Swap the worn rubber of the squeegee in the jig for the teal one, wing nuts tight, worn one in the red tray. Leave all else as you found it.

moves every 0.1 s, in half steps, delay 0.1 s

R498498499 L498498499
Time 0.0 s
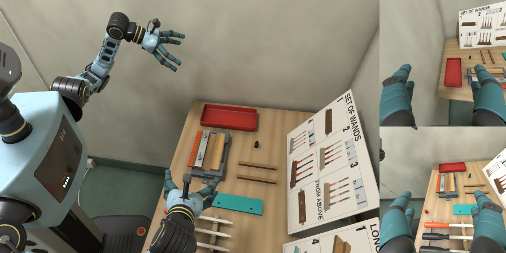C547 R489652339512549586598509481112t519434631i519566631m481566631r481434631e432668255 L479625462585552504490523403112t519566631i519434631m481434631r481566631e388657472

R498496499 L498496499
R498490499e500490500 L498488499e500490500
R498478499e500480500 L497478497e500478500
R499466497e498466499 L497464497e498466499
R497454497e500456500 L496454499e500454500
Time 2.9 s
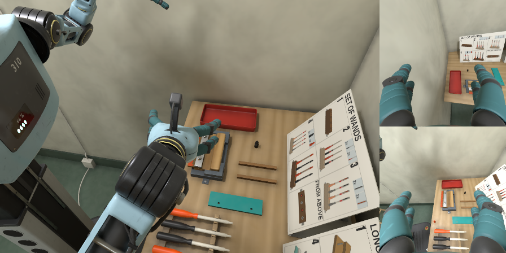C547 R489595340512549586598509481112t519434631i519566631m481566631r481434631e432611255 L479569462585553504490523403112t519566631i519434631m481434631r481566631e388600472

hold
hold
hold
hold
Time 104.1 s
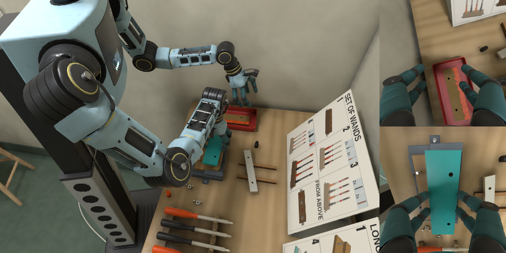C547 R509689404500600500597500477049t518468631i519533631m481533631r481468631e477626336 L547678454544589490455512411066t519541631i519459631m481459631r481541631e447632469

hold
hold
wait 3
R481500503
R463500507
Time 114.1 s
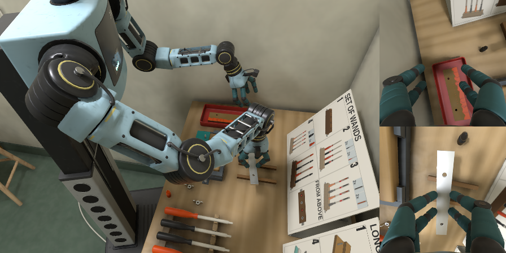C547 R541690384500600500600500499021t519483630i519520630m481518631r481481630e490615330 L547678454544589490455512411066t519541631i519459631m481459631r481541631e446632469

hold
hold
R476496512499504502500
R453494526501508503500
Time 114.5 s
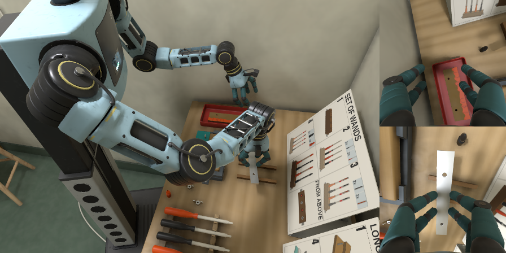C547 R540690384500600500600500498021t519483630i519520630m481518631r481481630e490615330 L547678454544589490455512411066t519541631i519459631m481459631r481541631e446633469

R423496542500512504500
R406496553502514505500
R393498558501516507500
R389498561501518507500
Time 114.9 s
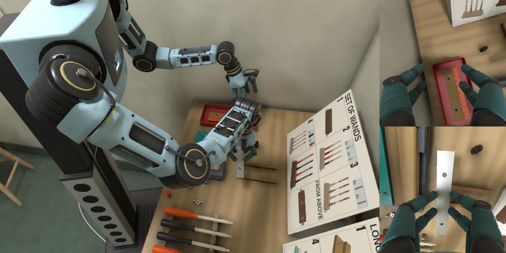C547 R526689393497600501600503491021t519483630i519520630m481518631r481481630e486619330 L547678454544589490455512411066t519541631i519459631m481459631r481541631e446633469

R389498563501518507500
R392498560501518507500
R412498549500514506500e478516522
R437498535500510506500
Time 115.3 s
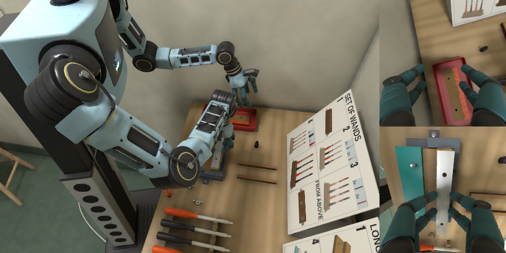C547 R511689402494600502598506482021t519483630i519520630m481518631r481481630e481623332 L547678454544589490455512411066t519541631i519459631m481459631r481541631e447632469

R464498520
R481498510501504503500
R490500503
hold
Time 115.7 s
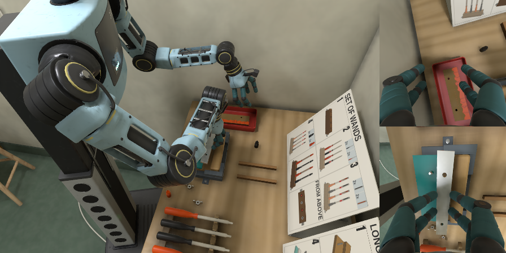C547 R504689406492600502597508478021t519483630i519520630m481518631r481481630e479624335 L547678454544589490455512411066t519541631i519459631m481459631r481541631e447632469

hold
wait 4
R482500502500496494500
R465502506498492488500
R458506507497490486500
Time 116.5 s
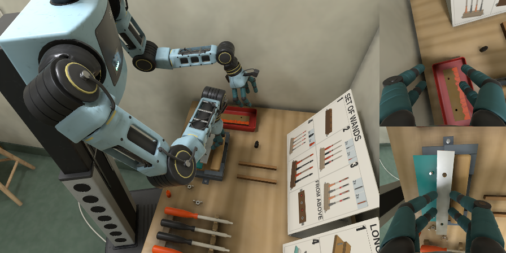C547 R503690406494600502597507478021t519483630i519520630m481518631r481481630e478625334 L547678454544589490455512411066t519541631i519459631m481459631r481541631e447632469

R463508507498492488500
R476506506499494493500
hold
R496500500i501486496r501513496
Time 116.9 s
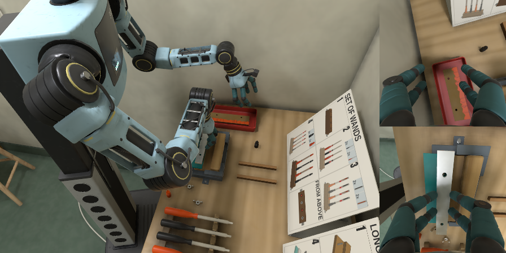C547 R498691407500600500598500483021t519483630i519520630m481518631r481481630e476626334 L547678454544589490455512411066t519541631i519459631m481459631r481541631e447632469

Ri501486496r501513496
Ri501486496r501513496
Ri501486495m501485494
hold
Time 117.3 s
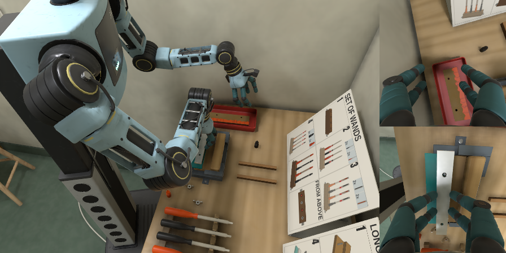C547 R498691407500600500599500483021t519483630i519520631m481518631r481481631e476626334 L547678454544589490455512411066t519541631i519459631m481459631r481541631e447632469

hold
Rt500503500i500495499m500496499
R499504497501500498500t500499501i500502502m500503502r500499501
R499506497t500499501m500502502r500499501
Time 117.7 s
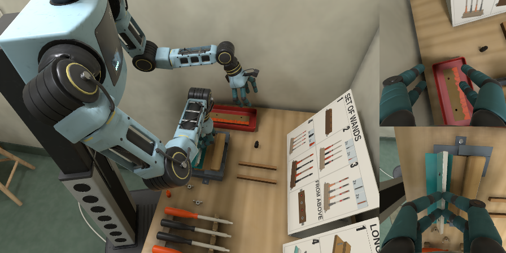C547 R498691407500600500599500483000t519492628i519508627m481506627r481491628e476626334 L547678454544589490455512411066t519541631i519459631m481459631r481541631e447632469

Rt500495503i500507504m500508504r500494503
R498504499m500507504r500495503
Rt500496502i500506503m500507504
Ri500503502
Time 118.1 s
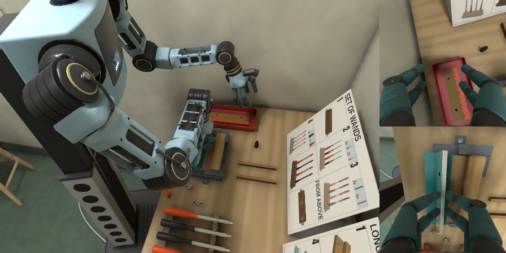C547 R498692407500600500599500483011t519487631i519514631m481513631r481486631e476626334 L547678454544589490455512411066t519541631i519459631m481459631r481541631e447632469

Ri500501501m500501501
hold
Ri500499500
R499498497500502500500
R501498498500504500500
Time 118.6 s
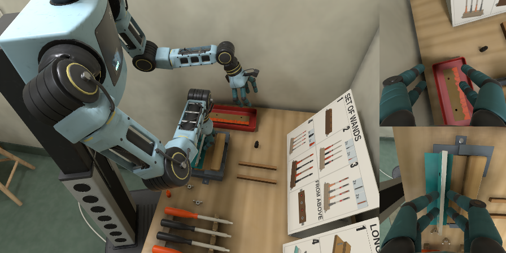C547 R498692407500600500599500483012t518486631i519514631m481514632r481486631e476626334 L547678454544589490455512411066t519541631i519459631m481459631r481541631e447632469

R501498498500506500500
R501498498500508500500
R501498496500508500500
R501498496500506500500
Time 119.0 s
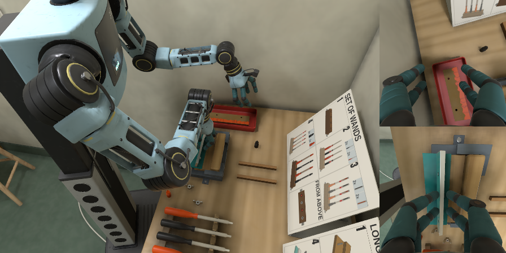C547 R498692407500600500598500479012t518486631i519514631m481514632r481485631e476627334 L547678454544589490455512411066t519541631i519459631m481459631r481541631e447632469

R503498497m500500499
hold
R503498499
R501498498
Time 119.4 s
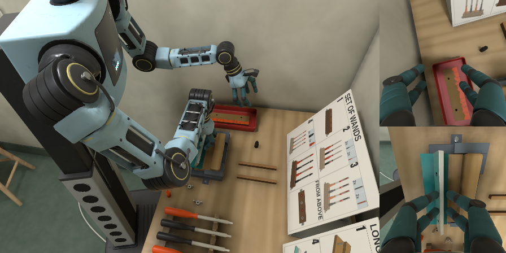C547 R498692407500600500598500478012t518486631i519514631m481514631r481485631e476626334 L547678454544589490455512411066t519541631i519459631m481459631r481541631e447632469

hold
hold
hold
R501498498
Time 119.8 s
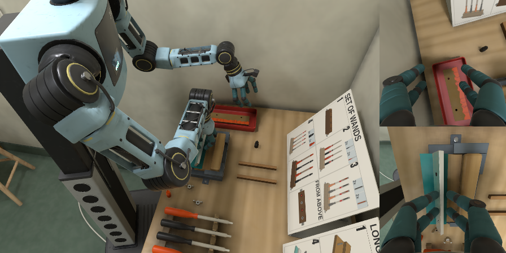C547 R499691407500600500598500478012t519486631i519514631m481514631r481485631e476626334 L547678454544589490455512411066t519541631i519459631m481459631r481541631e447632469

hold
R503498497
hold
R503498497
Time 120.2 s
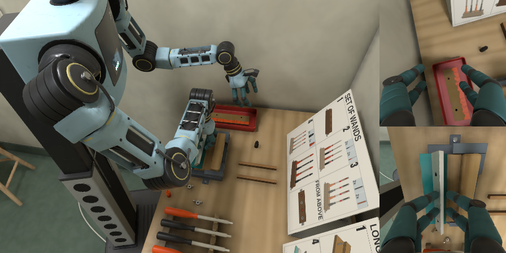C547 R499691407500600500598500478012t519486631i519514631m481514631r481485631e476626334 L547678454544589490455512411066t519541631i519459631m481459631r481541631e447632469

hold
R503498497
hold
R503498497
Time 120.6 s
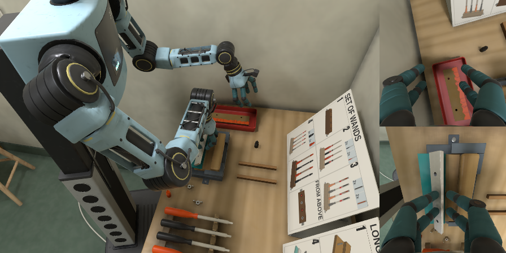C547 R500691406500600500598500478012t518486631i519514631m481514631r481485631e476626334 L547678454544589490455512411066t519541631i519459631m481459631r481541631e447632469

R503500499
hold
hold
R498498499
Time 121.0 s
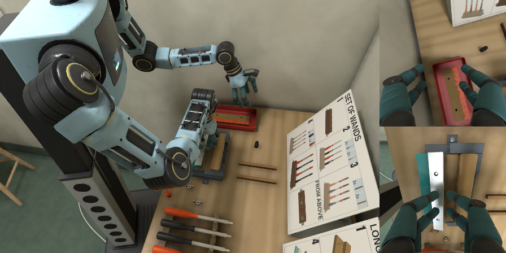C547 R501691406500600500598500478012t518486631i519514631m481514631r481485631e477626334 L547678454544589490455512411066t519541631i519459631m481459631r481541631e447632469

hold
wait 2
R497484481510482487500t500495500i500505500m500505500r500495500
R494470461517460472500
R486472426521434457500r500496500
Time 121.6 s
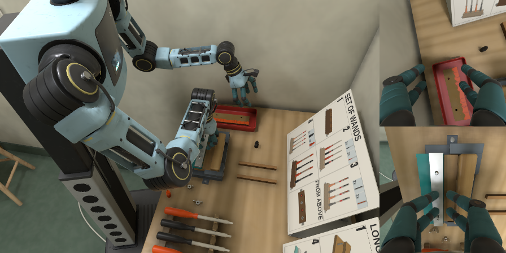C547 R501690405504600503598497482016t518484631i519516631m481516631r481484631e476626329 L547678454544589490455512411066t519541631i519459631m481459631r481541631e447632469

R481482396521418448500
R476492376510408448500e477438330
R476496370499404454500
R478498371485404468500
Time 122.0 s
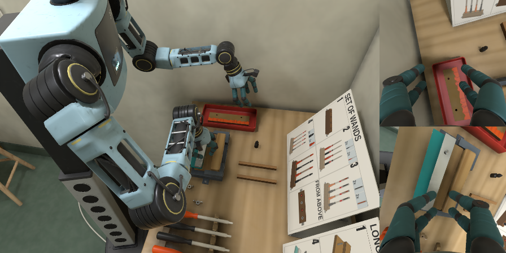C547 R498687389527594519591469526022t519481631i519519631m481519631r481481631e472617301 L547678454544589490455512411066t519541631i519459631m481459631r481541631e447632469

R482500372472404483500
R484500373461404502500
R486508378452404518500
R488534394449408531500
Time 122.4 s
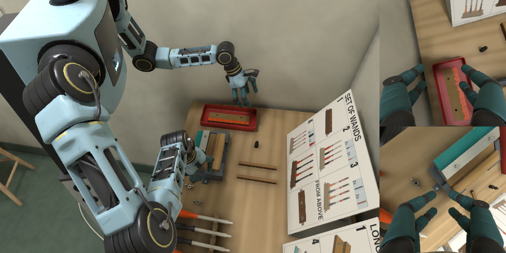C547 R495687368524595519560470574022t519481631i519519631m481519631r481481631e472603287 L547678454544589490455512411066t519541631i519459631m481459631r481541631e447632469

R492560417453418537500
R496566451468444531500
R498556478
R497536492493490508500
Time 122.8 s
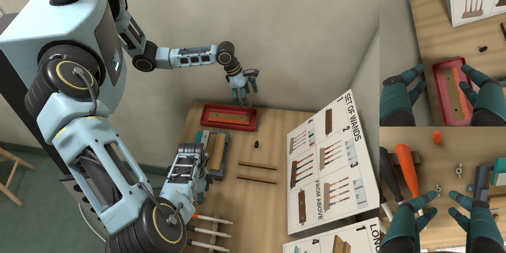C547 R494695355503600503527496596022t519481631i519519631m481519631r481481631e476602289 L547678454544589490455512411066t519541631i519459631m481459631r481541631e447632469

R497520497
hold
hold
hold
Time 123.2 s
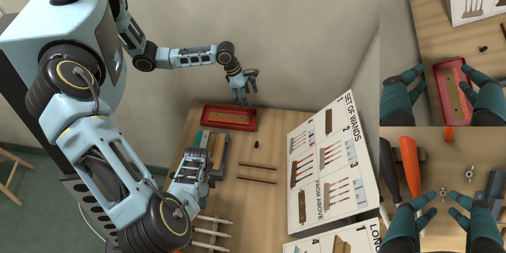C547 R494700354500600500523500597022t519481631i519519631m481519631r481481631e478604291 L547678454544589490455512411066t519541631i519459631m481459631r481541631e447632469

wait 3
R499498502
hold
hold
R488510504501498498500t500502500i500496499m500498500r500503500e504502506
R481522505t500505498i500491497m500493498r500508497
R481530505t500502499i500497499m500499500r500502499
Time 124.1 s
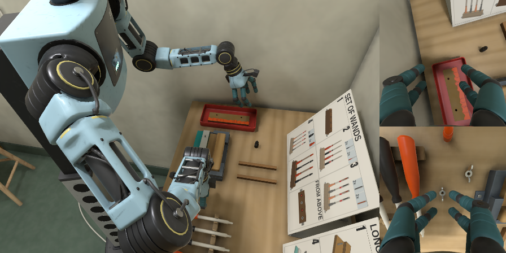C547 R493700354500600500522500598020t519482631i519518631m481518631r481482631e478604292 L547678454544589490455512411066t519541631i519459631m481459631r481541631e447632469

R487530501t500504498i500494498m500494498r500506498
R494522500t500499501i500501501m500500501r500499501
Rt500503500i500496499m500495499r500505499
Rt500505498i500492497m500492497r500508497
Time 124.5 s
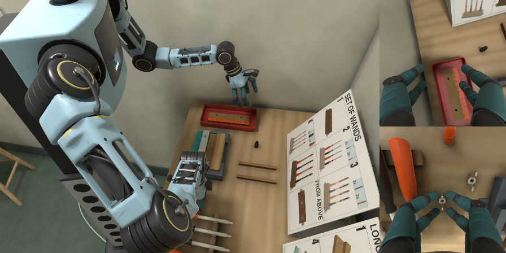C547 R491705355501600500522500598012t519485630i519513630m481514630r481486630e478606294 L547678454544589490455512411066t519541631i519459631m481459631r481541631e447632469

Rt500499501i500502501m500502501r500498501
R497498501t500501500i500499500m500499500r500501500
Rt500500502i500501503m500501503r500499503
Rt500503501
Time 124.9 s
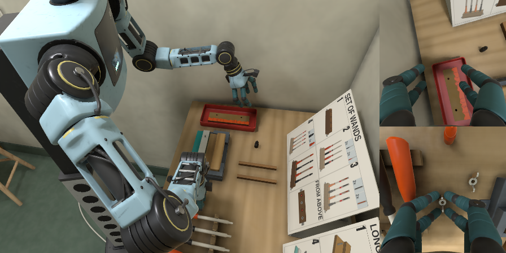C547 R491705355501600500522500598008t519487630i519511630m481512630r481489629e478606294 L547678454544589490455512411066t519541631i519459631m481459631r481541631e447632469

Rt500503501i500498501m500498501r500502501
Rt500504500i500496500m500495500r500504500
Rt500505500i500495500m500495500r500505500
Rt500505500i500495500m500495500
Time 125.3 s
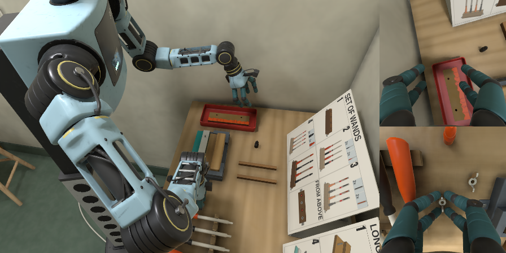C547 R491705355501600500522500598002t518490631i519508631m481509631r481491631e478606294 L547678454544589490455512411066t519541631i519459631m481459631r481541631e447632469

Rt500501500i500499500m500499500r500501500
Rt500503498i500494497m500494497r500506497
Rt500506496i500490494m500489494r500511494
R498498499t500507496i500489494m500488494r500512494
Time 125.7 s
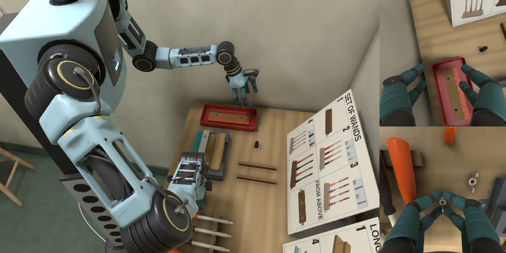C547 R491705355501600500522500598000t519492631i519506631m481508631r481492631e478606294 L547678454544589490455512411066t519541631i519459631m481459631r481541631e447632469

R498488499
R498478499i500491496
R497480501
hold
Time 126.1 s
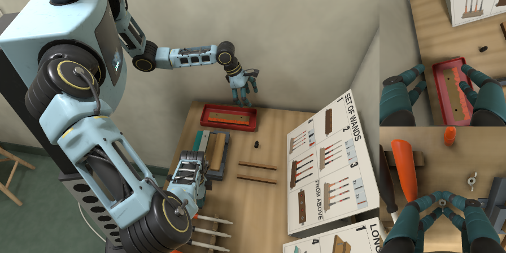C547 R491703355501600500522500598000t519493630i519506630m481507631r481493631e478605292 L547678454544589490455512411066t519541631i519459631m481459631r481541631e447632469

hold
R500498500
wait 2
R498470499508476490500
R499444504517450479500
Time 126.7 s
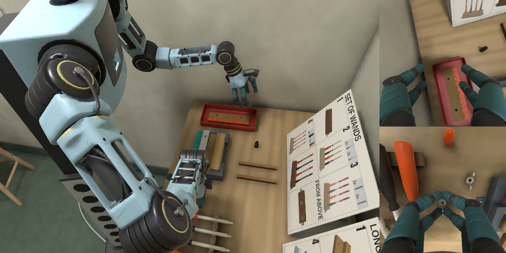C547 R491702355501600500521500598000t519493630i519506630m481507631r481493631e477604292 L547678454544589490455512411066t519541631i519459631m481459631r481541631e447632469

R497422529523420464500
R497422561523400453500
R501444600516388448500
R504470624505384448500e545520550
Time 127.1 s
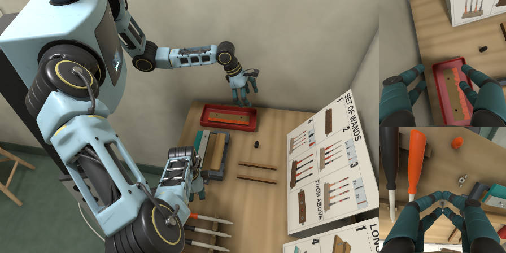C547 R492690360517597516475488596000t519493630i519506630m481507631r481493631e476599286 L547678453544589490455512411066t519541631i519459631m481459631r481541631e447632469

R507488639492386454500e570530588
R510494644481386460500e587524616
R510496644471386471500e596510644
R510496644460386482500e598490670
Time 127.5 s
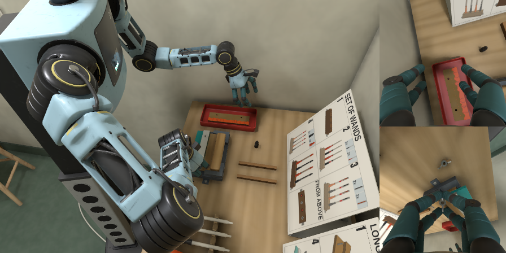C547 R494688384527592527419506559000t519493630i519506630m481507631r481493631e489603304 L547678454544589490455512411066t519541631i519459631m481459631r481541631e447632469

R510496642453386494500e590468695
R512494643446384506500e567456710
R514494643448388518500t500505498
R512492643454398525500
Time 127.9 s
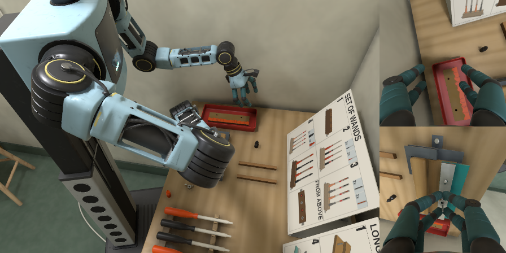C547 R496689407514598514401516493000t519493630i519506630m481507631r481493631e501598337 L547678454544589490455512411066t519541631i519459631m481459631r481541631e447632469

R505490618470430522500
R498490585486462514500
R497494546
R498496521
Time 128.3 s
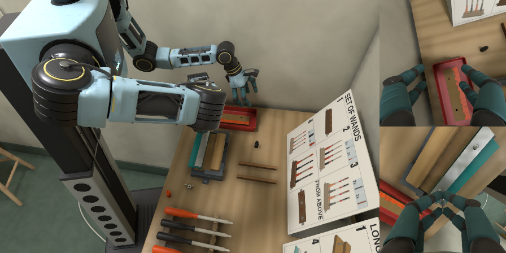C547 R497688426500600499411500454000t519493630i519506630m481507631r481493631e498598359 L547678454544589490455512411066t519541631i519459631m481459631r481541631e446633469

R500498506
hold
hold
hold
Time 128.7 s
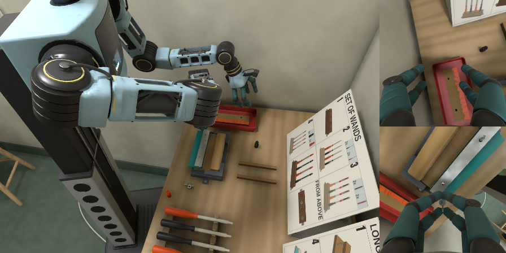C547 R497688428500600500411500454000t519493630i519506630m481507631r481493631e497598360 L547678454544589490455512411066t519541631i519459631m481459631r481541631e447632469

hold
hold
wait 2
R498500495
hold
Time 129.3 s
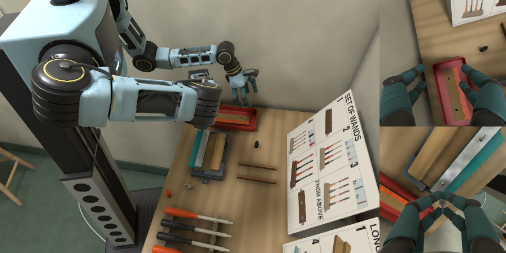C547 R497688428500600500411500454000t519493630i519506630m481507631r481493631e497598359 L547678454544589490455512411066t519541631i519459631m481459631r481541631e447632469

hold
R499498497
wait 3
Rt500504498m500488494
hold
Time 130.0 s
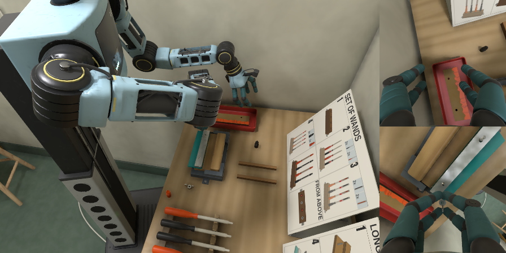C547 R498688427500600500411500454000t519493630i519506630m481507631r481493631e497598359 L547678454544589490455512411066t519541631i519459631m481459631r481541631e447632469

hold
R506502481
R514506465
R520512456
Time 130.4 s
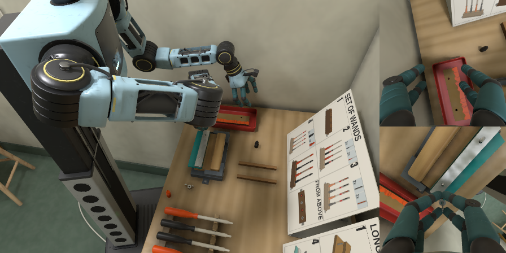C547 R498688425500600500411500454000t519492630i519506630m481507631r481493631e498598357 L547678454544589490455512411066t519541631i519459631m481459631r481541631e447632469

R518512460
R511510472
hold
hold
